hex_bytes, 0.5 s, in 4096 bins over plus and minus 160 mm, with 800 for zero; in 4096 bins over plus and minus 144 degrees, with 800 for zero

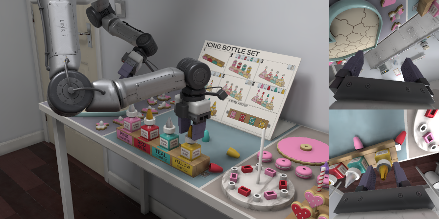R 78 450 937, 1 100 0, 62 0 -78, 46. L -164 430 1389, -53 64 -56, 14 -59 -80, 94. Base. Camera 570, 0 38 93, 100 0 0

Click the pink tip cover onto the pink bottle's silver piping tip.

92E7005D381481E510830800800800800800800000800800800
